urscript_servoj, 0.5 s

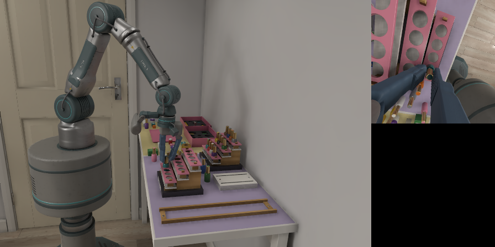R joints 56 22 119 -3 41 -122, 270 -375 872, -5 2 -100, -92 38 5, 17. Torso joints 100. Base. Camera -228 -1253 1305, 54 80 -28, 83 -55 3
servoj([0.9858, 0.3807, 2.0846, -0.0445, 0.7132, -2.1317])
rq_move(208)
set_torso([0.100])
set_base([0.000, 0.000, 0.0000])

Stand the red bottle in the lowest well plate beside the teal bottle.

servoj([0.9845, 0.3304, 2.0654, -0.0414, 0.7826, -2.1348])
set_base([0.000, 0.000, 0.0001])
